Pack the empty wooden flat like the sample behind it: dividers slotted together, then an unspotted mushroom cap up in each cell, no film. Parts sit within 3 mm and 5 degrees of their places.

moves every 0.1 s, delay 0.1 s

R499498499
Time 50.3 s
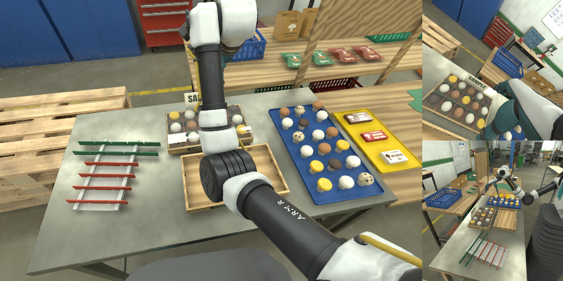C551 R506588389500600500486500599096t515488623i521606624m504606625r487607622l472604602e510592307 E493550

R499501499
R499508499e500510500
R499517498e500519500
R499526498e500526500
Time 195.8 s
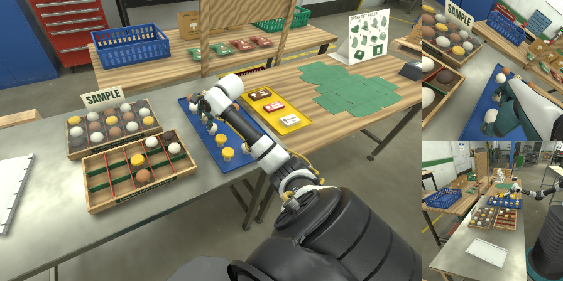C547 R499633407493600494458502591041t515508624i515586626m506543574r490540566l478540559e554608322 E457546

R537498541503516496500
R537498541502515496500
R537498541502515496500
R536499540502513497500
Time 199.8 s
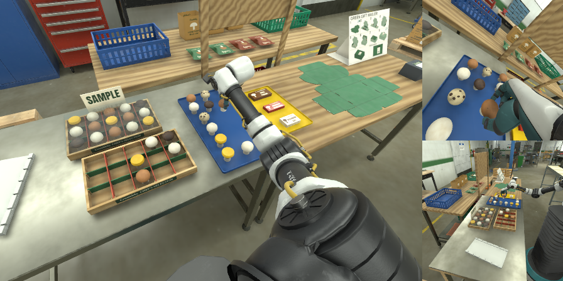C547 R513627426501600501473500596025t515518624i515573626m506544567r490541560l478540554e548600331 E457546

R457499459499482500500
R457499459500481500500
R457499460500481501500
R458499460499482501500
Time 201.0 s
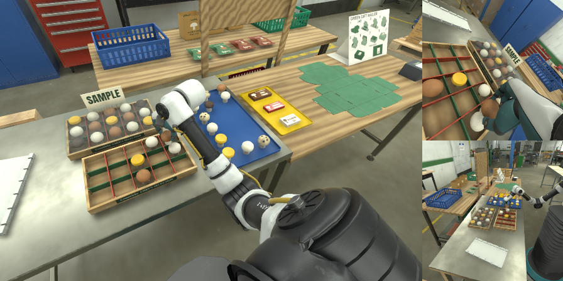C547 R462627378500600500414500551025t515518624i515573626m506544567r490541559l478540554e525619313 E457546

R478498478500495500500
R489497489
R496498496
hold
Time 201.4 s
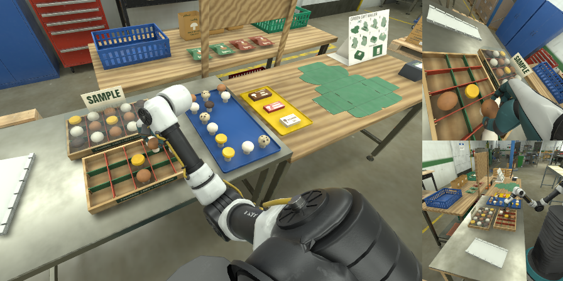C547 R454627371500600500411500545025t515518624i515573626m506544567r490541559l478540554e514621307 E457546

hold
hold
hold
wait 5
R500508500
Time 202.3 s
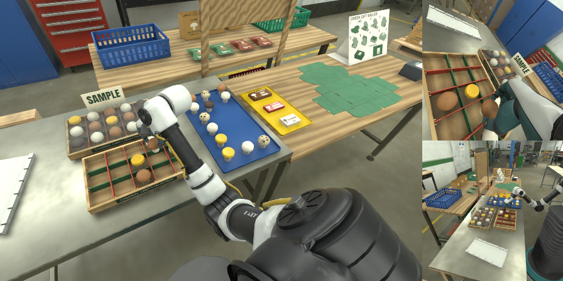C547 R454627371500600500411500545025t515518624i515573626m506544567r490541559l478540554e513621307 E457546

R500518500500501500500
R500527500
R499529499t499506499r500501500l500500499
R499524498
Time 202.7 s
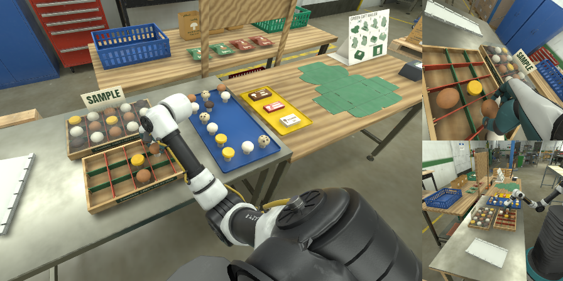C547 R454636372501600500411501546025t515518624i515573626m506544567r490541559l478540554e515623304 E457546

R499515498
R500507499
hold
hold
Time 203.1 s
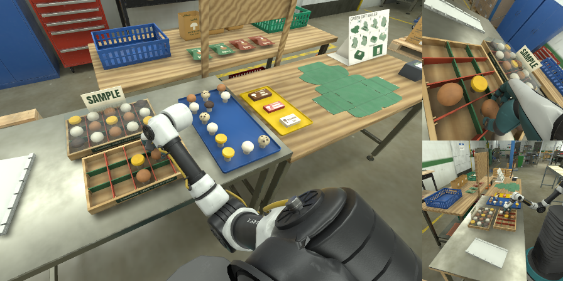C547 R454642372500600500411500546025t514518624i515572625m506544567r490542559l478540553e516625302 E457546

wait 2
Rt500503500i500497500
R500500499t500499500i500500501
R500499499t500498500i500502500
R500496499t500496500i500504500
R501486499t500490500i500512499m500500502r500500502l500500502
R505476500t500490500i500512499m500499505
R521476505501496500500t501494500i500508499
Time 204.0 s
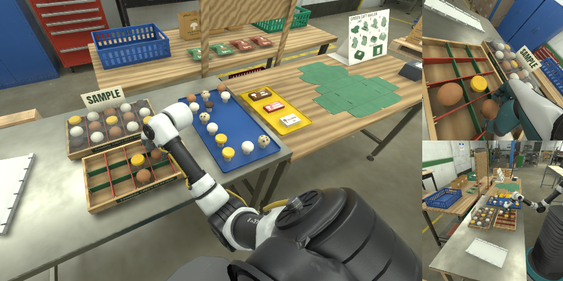C547 R454640372500600500411500546032t514514624i515578626m506544567r490542559l478540553e516624302 E457546

R538481511501492500500i500502500m500500505r500500502l500500502
R550490515500488500500m500500503
R553495517499485501500r500500502
R554498516499483500500m500500501r500500502l500500502
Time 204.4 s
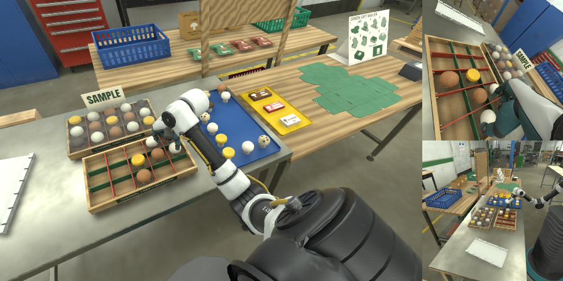C547 R468633376500600501407500537042t515508624i515586625m506544573r490542562l478540556e534620313 E457546

R553498516500482500500
R553498515500482500500r500500502
R553498516500483501500r500499501l501500501
R552498516500484501500r500499501
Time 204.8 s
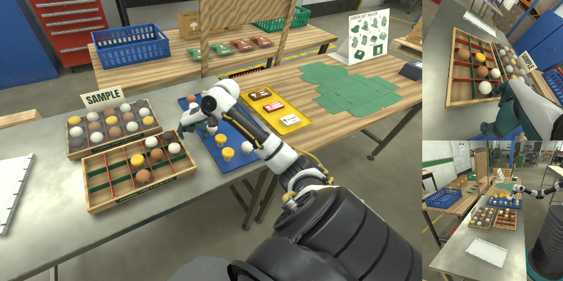C547 R489633383501600501401500513042t515508624i515585625m506544574r490542564l478540558e563604323 E457546

R547500515500486500500r500499501
R537503511499491500500l500499501
R525505506499496500500
R512503502
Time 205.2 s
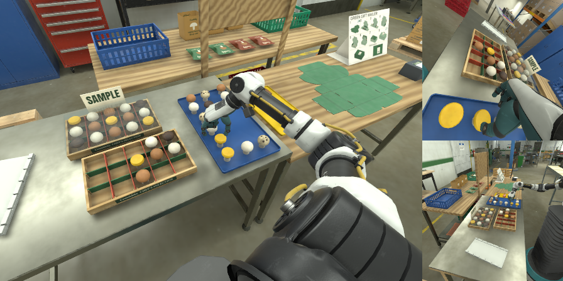C547 R508634390500600501400500494042t515508624i515585625m506544574r490541565l479540559e575589326 E457546

R504500500
hold
hold
hold
R499506499500499500500t500505500i500495500
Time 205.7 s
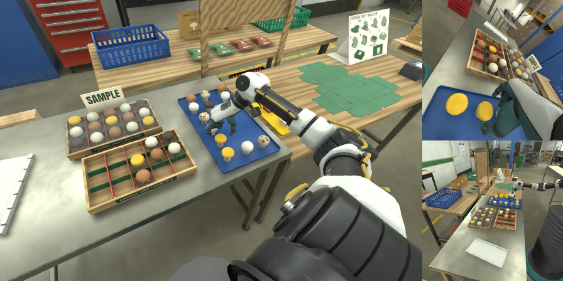C547 R512635391500600500400500493042t515508624i515585625m506544574r490541566l478539559e576587326 E457546

R499514500
R498514499t500505500i500495500
R499509499t500504500i500495500
R500503499t500504500i500495500
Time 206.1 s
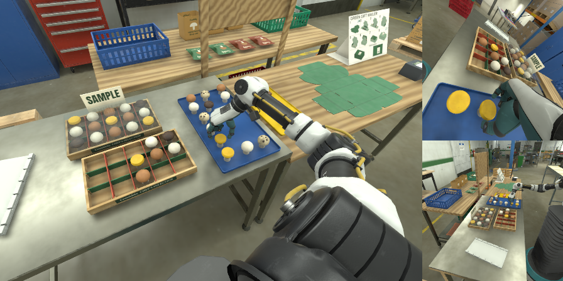C547 R511640391499600500400499492035t515512624i515581625m506544574r490541566l478539559e574591326 E457546

Ri500495500
Rt500504500i500495500
Rt500504500i500495500
Rt500504500i500495500
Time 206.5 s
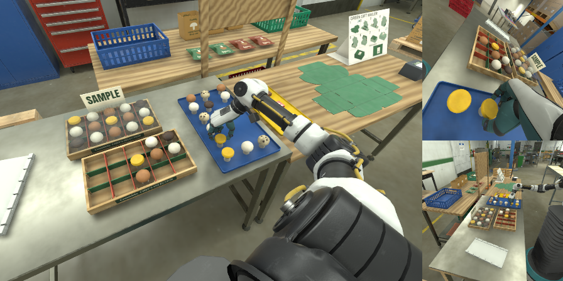C547 R512641391500600500400500492028t515516624i515575625m506544574r490541566l478539559e573592326 E457546

R499497499t500501500i500498500
R499489499t500505500i500494499m500500498r500500498l501500498
R499480498m500500497r500500497
R496469496500501500500t501507499i501493499m500500497l501500497
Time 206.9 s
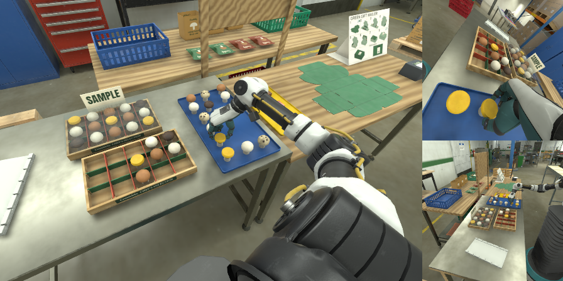C547 R511639391500600500400500492026t515517624i515573626m506544573r490541565l479539559e574591326 E457546

R491464492500503500500t500507499m500500497r500500497
R480470484500509499500m500500497r500500497l500500498
R470483476500514500500m500500497l500501498
R464492471500517500500
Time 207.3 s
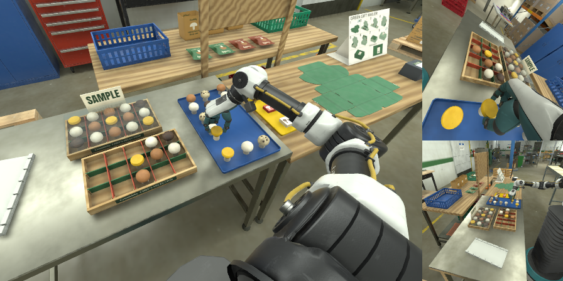C547 R506627386501600500400501501025t515518624i515572625m506544569r490540561l479539556e579583327 E457546

R463497471500518500500m500500498r500501498l500501498
R461499471500518501500
R462500472500518501500
R463499474500518500500
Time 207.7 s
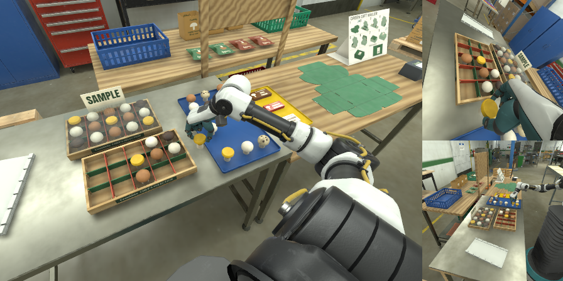C547 R491626375500600500403500525024t515518624i515572625m506544567r490541559l479540554e578591323 E457546

R465498475500517500500
R471498479500512500500
R478498484500507500500
R488499491
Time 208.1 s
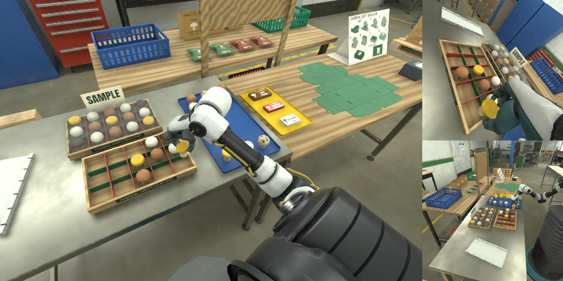C547 R478626366499600500410499545024t515518624i515572625m506544567r490541559l479540553e557615313 E457546

hold
R500499499501500499500
hold
hold
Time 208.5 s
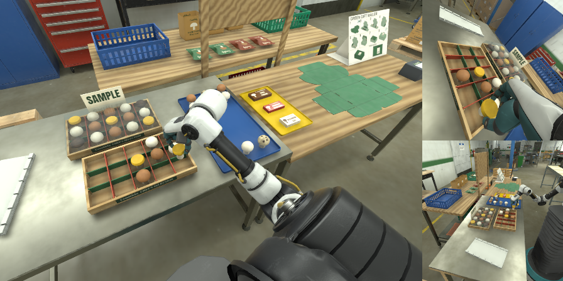C547 R476626364500600501411500546024t515518624i515572625m506544567r490541559l479540553e549620310 E457546

R499498498
hold
hold
hold
R500509499t501506499i500494499
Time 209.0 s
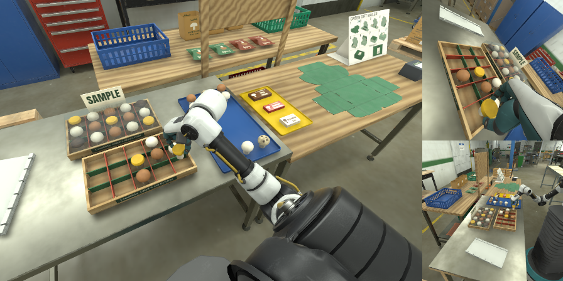C547 R476626364500600501411500546024t515518624i515572625m506544567r490541559l479540553e549620310 E457546

R500519499
R500527499
R500528499
R500524499
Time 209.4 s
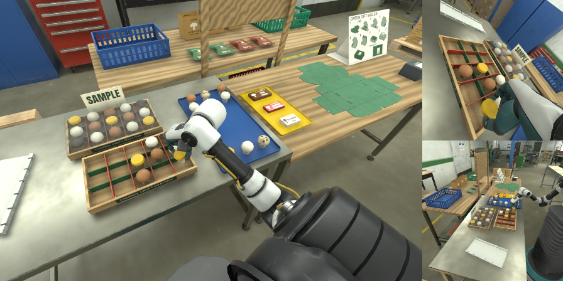C547 R477635364500600501411500546024t515519624i515572625m506544567r490541559l479540553e549622306 E457546

R500516499
R499507499
hold
hold
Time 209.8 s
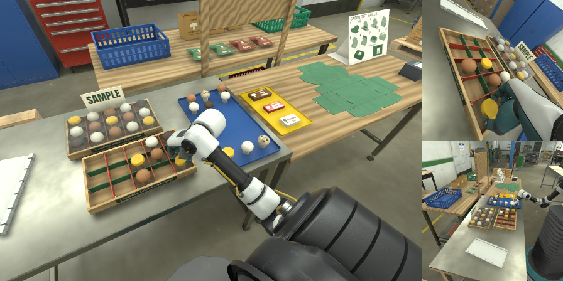C547 R477641364500600501411500546024t515518624i515572625m506544567r490541559l479540553e549624302 E457546

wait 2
Rt500503500i500497500
R499500499t500501500i500500501
Rt500498500i500502500
R500497500t500496500i500504500
R501487502t500489500i500512499m500500502r500500502l500500502
R504478507t500489500i500513499m500500505r500500503l500499504
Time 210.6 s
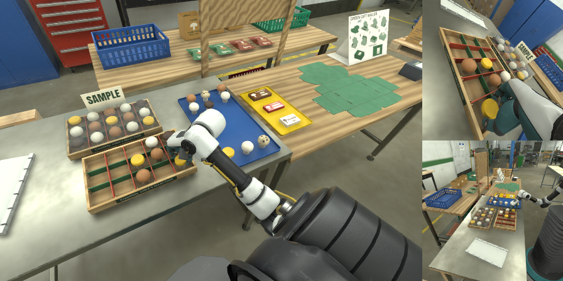C547 R477641364500600501411500546028t515516624i514574626m506544566r490541559l479540553e549624302 E457546

R513478521500503500500t500494500i500509500m500500506r500500504
R522484536500506500500t500499500i501503500m500500505l500499504
R528492544499509500500m500500503l500500502
R529496547500511500500r499500502
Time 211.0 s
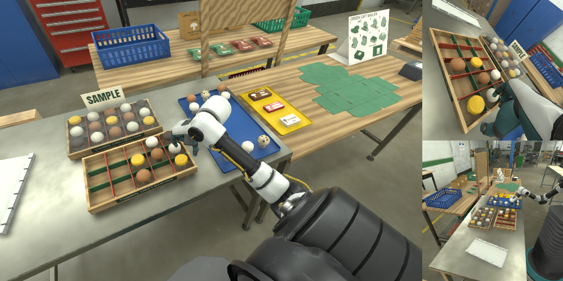C547 R482634373500600501413500549042t515507624i515586625m506544572r490541563l478539558e557616312 E457546

R529498548500512500500m500500501l501500501
R529498547500513500500
R528499545500512500500r500499501
R527501543501511500500
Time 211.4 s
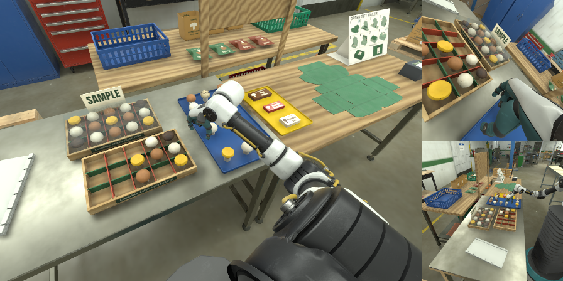C547 R494633393500600499422501563042t515508624i515586625m506543574r490541565l479539559e563606320 E457546

R520503533501507500500r500499501
R514505522
R506503510500501500500
R502500502
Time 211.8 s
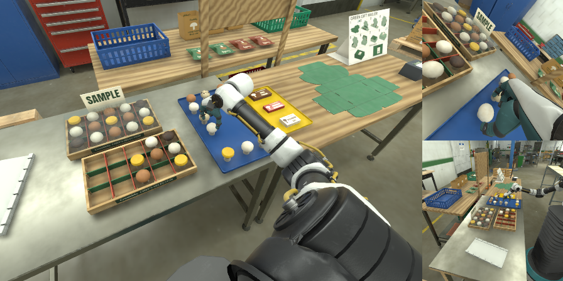C547 R503635407500600499429500571042t515508624i515586625m506543574r490540566l479539559e561603324 E457546

hold
hold
hold
R500508498501500500500t500505500i500495500
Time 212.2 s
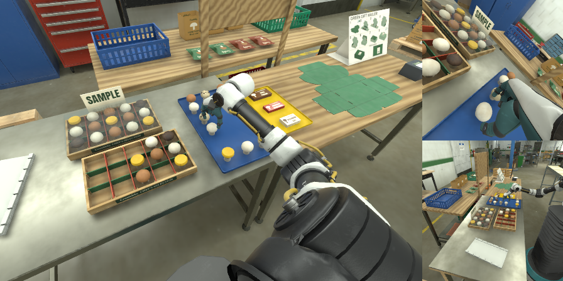C547 R503635408500600499430500571042t515508624i515586625m506543574r490540566l479539559e561603324 E457546

R500516498502500500500
R500517498i500495500
R499511498t500504500i500495500
R499505498i500495500
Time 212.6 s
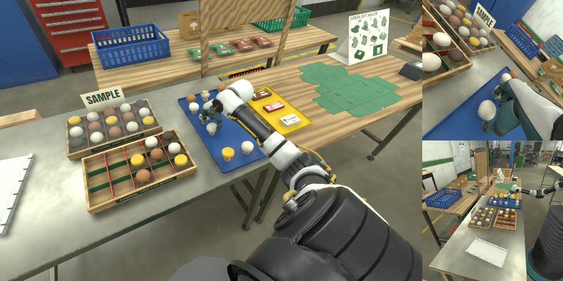C547 R503641408500600501430499571035t515512624i515581625m506543574r490540566l479539559e561605323 E457546

Rt500503500i500495500
Rt500504500i500495500
Rt500504500i500495500
Rt500504500i500495500
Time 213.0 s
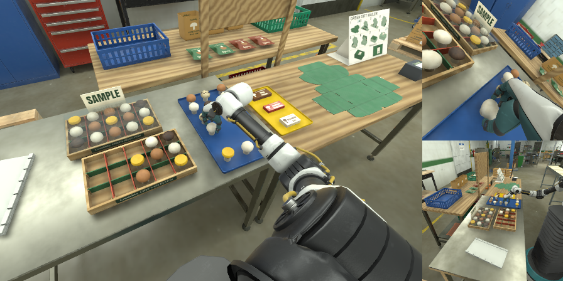C547 R503642408500600501430499571029t515516624i515575625m506543574r490540566l479539559e560606322 E457546

R500496499t500501500i500498500
R500488499t500505499i500495499m500500498r500501498l500500498
R499478499m500500497r500500497
R494468496t500507499i500494499m500500497l501500497
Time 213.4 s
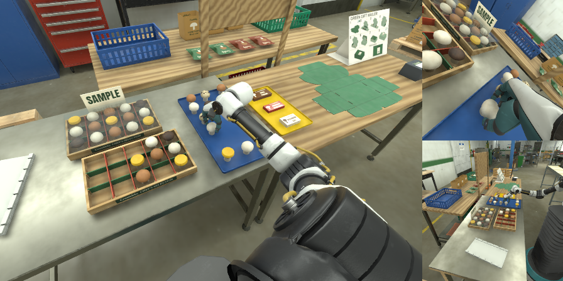C547 R503641408500600501430499571027t515517624i515573626m506543574r490540565l479539559e561605322 E457546

R486463493500498500500m500500497r500500497
R471470487500495500500m500500497r500500497l501500498
R458484482499492499500m500500497l500500498
R450494478499490499500
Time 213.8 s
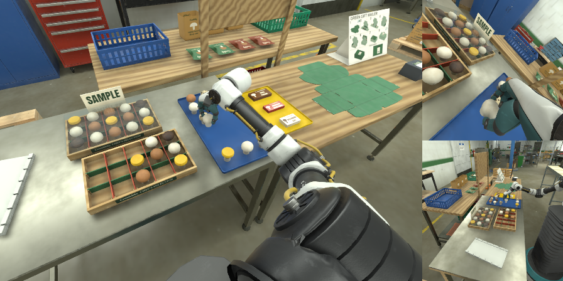C547 R497629405500600501428499569025t515518624i515573625m506544570r490540562l479539556e558603325 E457546

R449497478500488500500m500501498r500501498l500501498
R450498478500488500500
R450498478500488500500
R450498478500488500500
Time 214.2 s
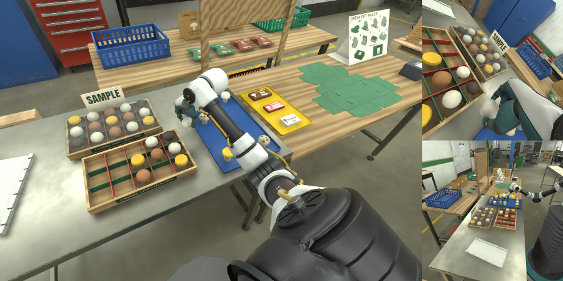C547 R478628397500600500418500557025t515518624i515572625m506544567r490541559l479540554e538611323 E457546

R450499478500488500500
R450498478500488500500
R450498477500488500500
R451498478500488500500
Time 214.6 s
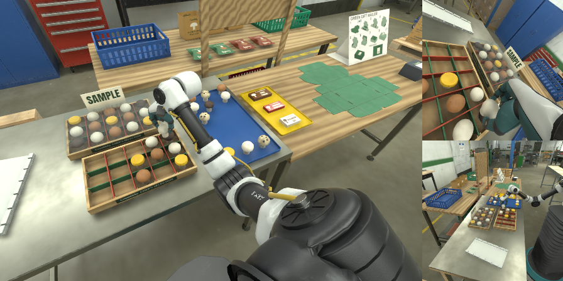C547 R457628388500600500409500542025t515518624i515572625m506545567r490541559l479540554e517614319 E457546

R451498478500488500500
R450498478500488500500
R451498478500488500500
R453498479500490500500
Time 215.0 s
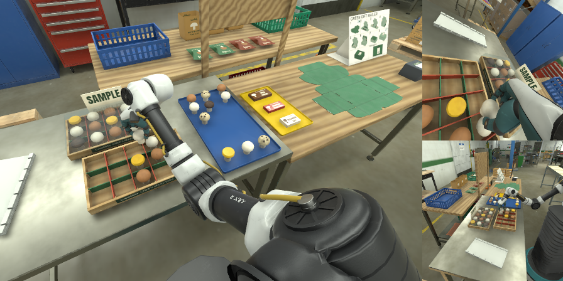C547 R437628379501600500403501526025t515518624i515572625m506545567r490541559l479540554e498610314 E457546

R456498480500491500500
R465498484
R476498489500498501500
R488498493
